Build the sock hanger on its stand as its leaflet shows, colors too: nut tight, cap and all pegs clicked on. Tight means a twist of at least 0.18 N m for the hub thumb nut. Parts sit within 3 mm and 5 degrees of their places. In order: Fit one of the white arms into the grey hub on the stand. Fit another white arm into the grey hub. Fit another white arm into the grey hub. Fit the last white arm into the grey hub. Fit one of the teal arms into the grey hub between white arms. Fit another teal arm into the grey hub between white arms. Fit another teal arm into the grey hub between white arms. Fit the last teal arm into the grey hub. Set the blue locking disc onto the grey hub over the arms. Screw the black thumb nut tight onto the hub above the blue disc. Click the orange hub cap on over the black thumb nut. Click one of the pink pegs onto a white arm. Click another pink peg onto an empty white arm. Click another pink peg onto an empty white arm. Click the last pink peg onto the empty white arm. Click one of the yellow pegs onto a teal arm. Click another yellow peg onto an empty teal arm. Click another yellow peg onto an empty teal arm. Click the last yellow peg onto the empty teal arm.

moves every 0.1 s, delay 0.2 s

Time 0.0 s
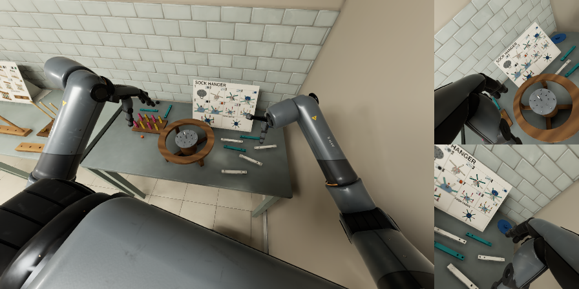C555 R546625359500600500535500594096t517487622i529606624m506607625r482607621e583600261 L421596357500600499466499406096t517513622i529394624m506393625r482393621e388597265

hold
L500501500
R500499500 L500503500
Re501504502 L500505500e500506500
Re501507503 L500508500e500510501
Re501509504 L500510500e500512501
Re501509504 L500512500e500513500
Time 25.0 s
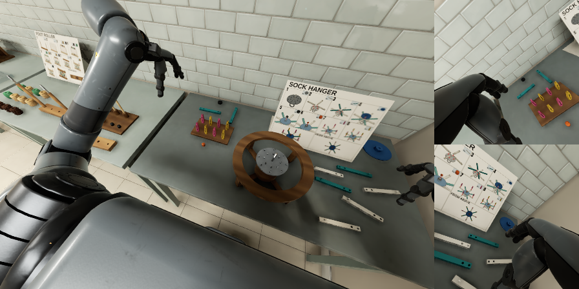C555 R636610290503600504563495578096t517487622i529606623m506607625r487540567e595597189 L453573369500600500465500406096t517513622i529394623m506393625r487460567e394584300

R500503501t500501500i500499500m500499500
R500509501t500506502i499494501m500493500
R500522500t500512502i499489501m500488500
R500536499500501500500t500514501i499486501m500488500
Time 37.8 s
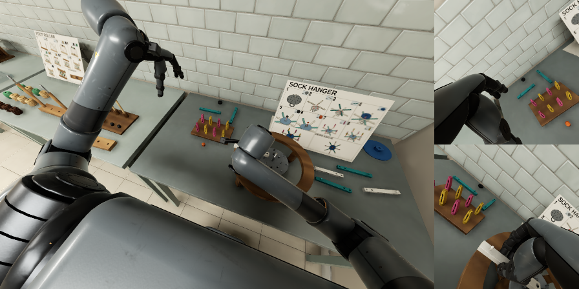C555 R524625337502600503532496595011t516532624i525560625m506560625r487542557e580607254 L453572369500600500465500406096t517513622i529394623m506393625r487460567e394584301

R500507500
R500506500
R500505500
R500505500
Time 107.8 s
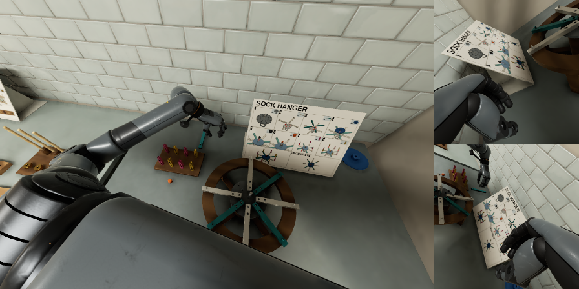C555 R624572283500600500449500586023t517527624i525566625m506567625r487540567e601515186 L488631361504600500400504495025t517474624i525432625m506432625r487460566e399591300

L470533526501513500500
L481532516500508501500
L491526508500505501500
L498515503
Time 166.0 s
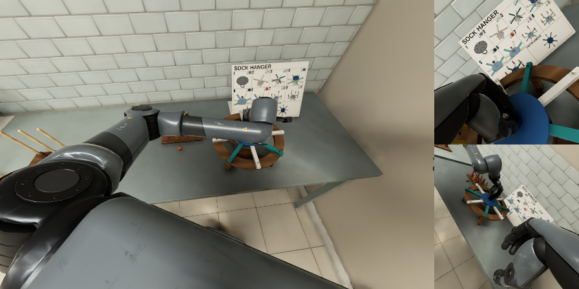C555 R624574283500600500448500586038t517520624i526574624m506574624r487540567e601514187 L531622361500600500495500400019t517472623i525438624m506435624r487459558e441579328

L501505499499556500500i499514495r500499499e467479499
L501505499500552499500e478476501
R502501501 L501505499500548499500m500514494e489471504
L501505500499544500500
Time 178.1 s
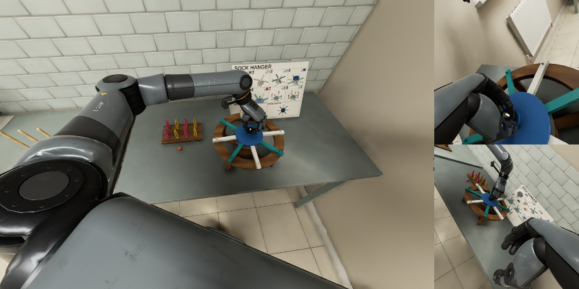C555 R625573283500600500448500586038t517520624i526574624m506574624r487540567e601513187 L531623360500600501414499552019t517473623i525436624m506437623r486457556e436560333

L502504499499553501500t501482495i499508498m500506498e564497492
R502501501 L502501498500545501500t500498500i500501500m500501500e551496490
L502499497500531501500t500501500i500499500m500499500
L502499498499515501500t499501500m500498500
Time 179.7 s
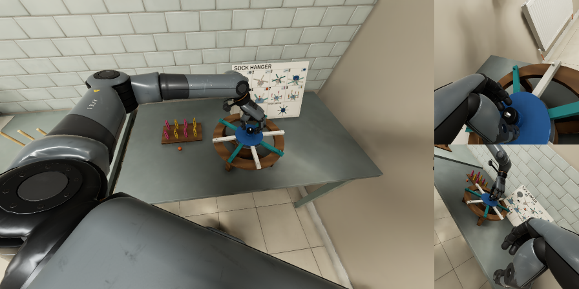C555 R624574283500600500448500586038t517520624i526574624m506574624r487540567e601514187 L530622360499600500402499518036t517480624i526427625m506427625r487460566e428556332

L501500499500457499500e491539490
L500500500501452499500
L501500500501448500500
L502500500501446500500
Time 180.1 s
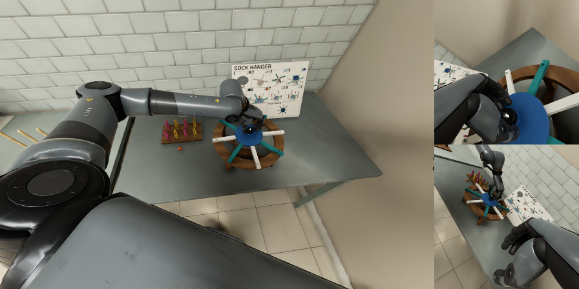C555 R624574283500600500448500586038t517520624i526574624m506574624r487540567e601514186 L530622360499600499409499458036t517480624i526427625m506427625r487460567e421564328

L502500500501444500500
L501500501500443501500t500498500i500501500m500501500e546520501
L500500502500450501500t500493500i499506500m500507500
L500500502501460501500t500494500m500505500
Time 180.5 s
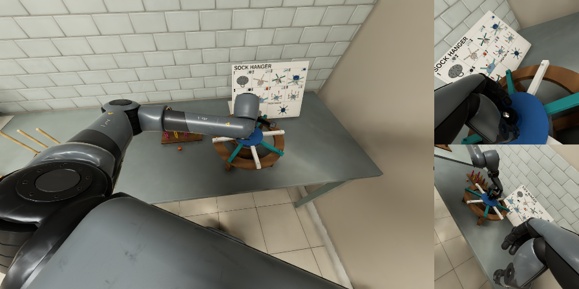C555 R624573283500600500448500586038t517520624i526574624m506574624r487540567e601514187 L531622360501600499467500405036t517480624i526427625m506427625r487460567e431575328

L499501501501475501500t500495500i500505500m500505500
L499500501501489501500t501500500i500505500m500505500
Li500505500m500505500
L500500501500500501500i500505500m500505500
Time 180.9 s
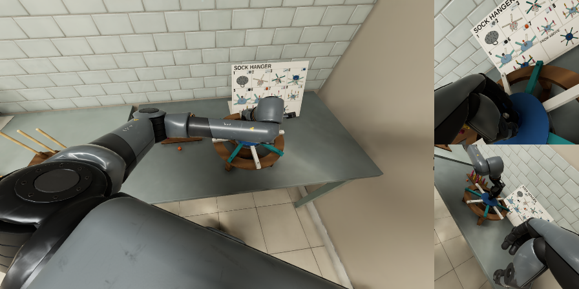C555 R624574283500600500448500586038t517520624i526574624m506574624r487540567e600514186 L531622360501600500526500403026t516475624i525433625m506433625r487460567e446581327

L500500500t500496499i500501499m500501499
Lt501482496i500506498m500506497r500500498
Lt503470491i499512496m500511495r500500497
Lt504465487i499516494m500515493r500500497
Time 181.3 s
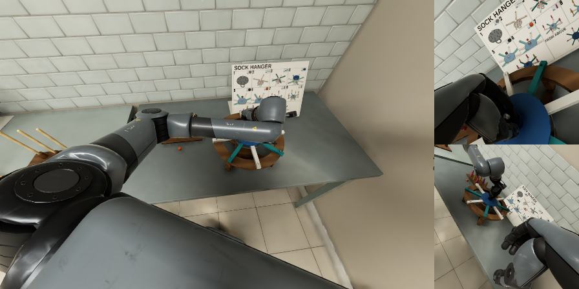C555 R624573283500600500448500586038t517520624i526574624m506574624r487540567e601514186 L531622361500600500528500404024t517477624i525437625m506437625r487460567e447581326

Lr500500497
Li499517494m500517493r500500497
Lr500500497
L500500500r500500497
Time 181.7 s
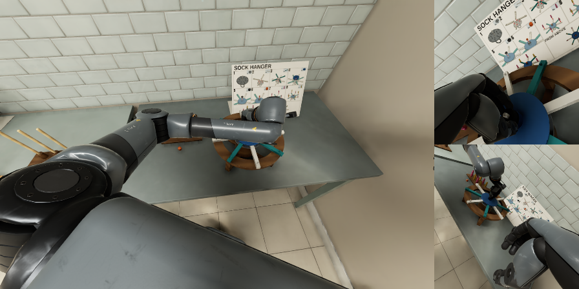C555 R624573283500600500448500586038t517520624i526574624m506574624r487540567e601514187 L531622360500600500528500404020t516473623i525437624m506436624r487460563e447581327

hold
L500503500500510500500r500499497
L501506500500524500500e477492503
L501507499499539500500e464487503
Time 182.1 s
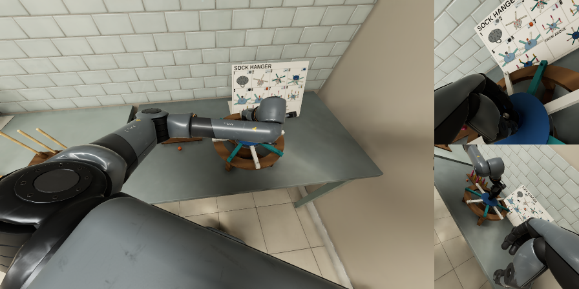C555 R624573283500600500448500586038t517520624i526574624m506574624r487540567e601514187 L531622360500600500528501404020t516473624i525437624m506437625r487460559e447581327

R500500500 L501506499499550500500m500517492r500499499e455485501
L500506499499556500500e456483499
L500506499499557500500e462479499
L500506499499554500500e473477500
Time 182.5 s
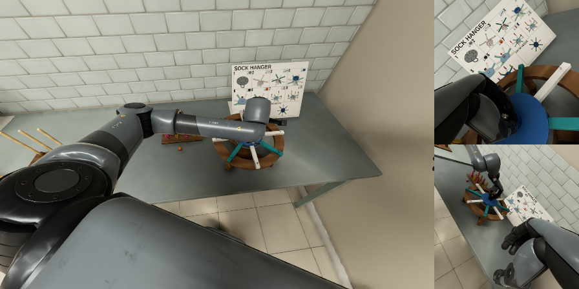C555 R624574283500600500448500586038t517520624i526574624m506574624r487540567e601514187 L531623361500600501476501403018t516473623i525439624m506437624r487458557e434576328

L500506499500549499500e485472503
L500506500499546499500t505466486i499513495r500499500
L500506500499543500500
L500506501499541500500
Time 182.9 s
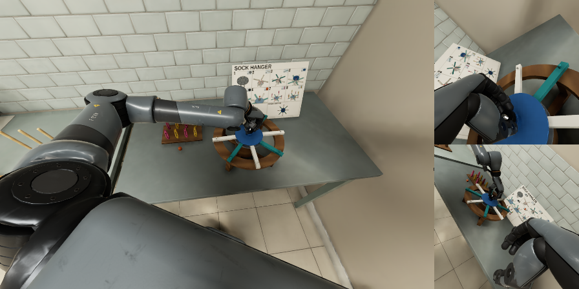C555 R625573283500600500448500586038t517520624i526574624m506574624r487540567e601514187 L532623360500600501413500450018t516474624i525440623m506438624r486458557e423565329

L501505501499541500500
L501505501499544500500t503466487i499512496m500514494
L501505501500546500500e533507506
L502505501500550500500e545506506
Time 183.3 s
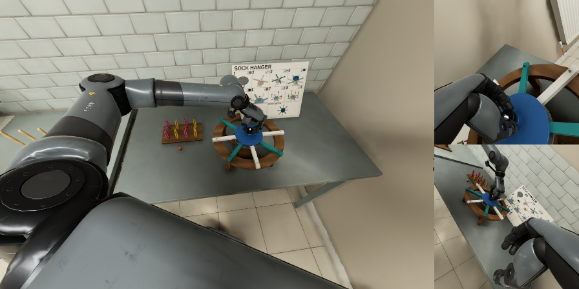C554 R625574283500600500448500586038t517520624i526574624m506574624r487540567e601514187 L531623360500600500401499510018t518474623i525440623m506438623r486457557e427558332

L503505501499555500500e557507503
L503505501499557500500e564504499
L504505501500556500500t501472491i499511496m500512495e567499494
L504502500500549500500t500489498i500504499m500505499e559497491
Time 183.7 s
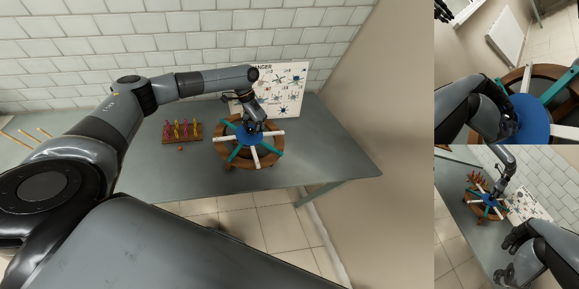C554 R625573283500600500448500586038t517520624i526574624m506574624r487540567e601514187 L531623360500600501434500575018t519474624i525440624m506438623r486457557e445561334

L504499499500538501500t499501500i500501500m500499500e547495491
L504499499500523501500t499501500i500499500
L504499499500507500500t498501500i500499500m500498500
L502500501500489500500t499501500i500499500m500498500
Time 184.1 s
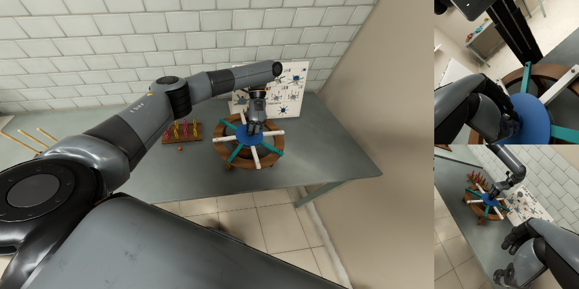C555 R624574283500600500448500586038t517520624i526574624m506574624r487540567e601513187 L530622359500600500499500600021t520476624i525438624m506438624r486457557e467559331

R499500500 L500500502500475500500t499503499i500496499m500495500r500501501
L499500502500461500500t499505499i501491499m500492500r500501505
R499500501 L499500501500451500500t498503500i501491500r500503506e441502508
L498499500500447499500t499500500m500495501r500502507
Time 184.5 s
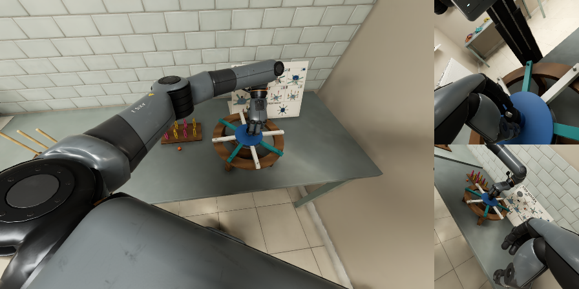C555 R624574283500600500448500586038t517520624i526574624m506574624r487540567e600514187 L531622360500600500488500599027t519479624i525434625m506435624r486457557e464560331

L498499499499446499500t499498500i500499501r500501505
L499500498499448499500i500501500e447493496
L500500498500451500500r500500502
L500500499500455500500
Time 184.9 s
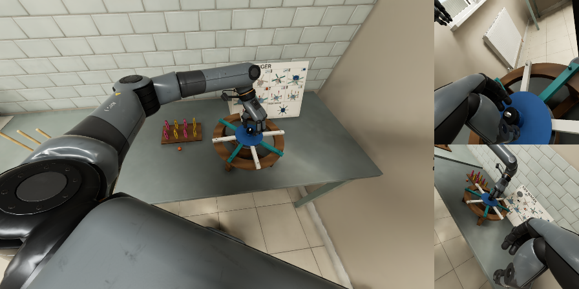C555 R624574283500600500448500586038t517520624i526574624m506574624r487540567e601514186 L531622360499600500422499563037t517481624i526426625m506427625r487460565e440560333

L501501499500459499500
L501501498500462499500e481501494
L501500499500465499500
L502500501501467499500e493518495
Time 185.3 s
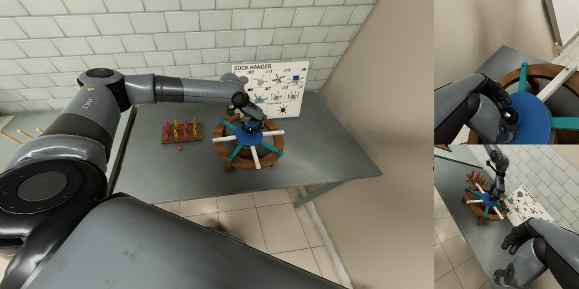C555 R624574283500600500448500586038t517520624i526574624m506574624r487540567e601514187 L530622360499600500400499499036t517480623i526427624m506427625r487460567e425555331

L502500501501477499500
L502500500
L501500500501498500500
hold
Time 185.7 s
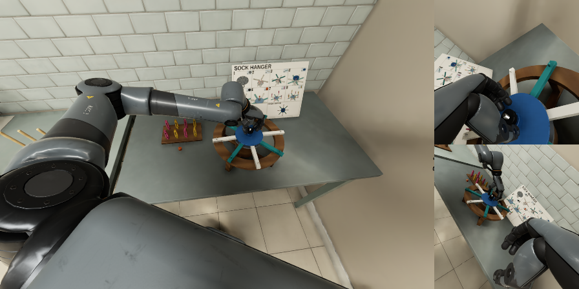C555 R624574283500600500448500586038t517520624i526574624m506574624r487540567e601514187 L531622360500600500411500455036t517480623i526427624m506427625r487460567e422560329

hold
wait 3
L500501500
hold
hold
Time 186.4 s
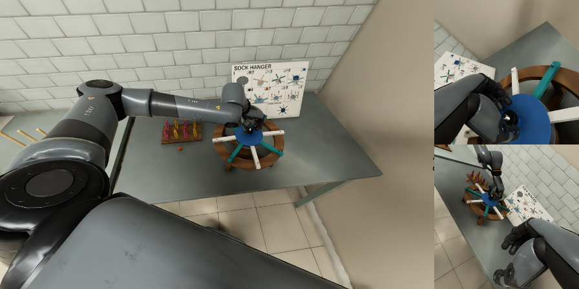C555 R624574283500600500448500586038t517520624i526574624m506574624r487540567e601514186 L531622360500600500412500453036t517480623i526427624m506427625r487460567e422561329

L499500500t500499500m500501500
L498500500t500495500i500504500m500505500
hold
Lt500496500i500504500m500505500
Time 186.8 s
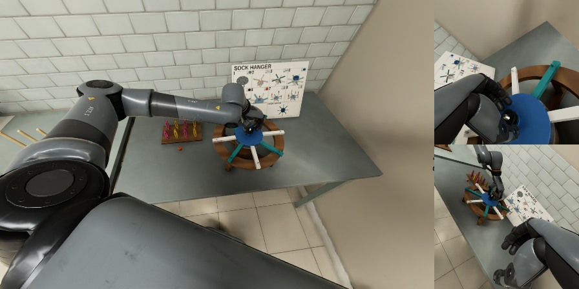C555 R624574283500600500448500586038t517520624i526574624m506574624r487540567e601514186 L531623360500600500412500453035t517479623i526427624m506428625r487460567e422561329

L500499500t500501500i500504500m500505500
Li500504500m500505500
Li500504500m500505500
Li500504500m500506500
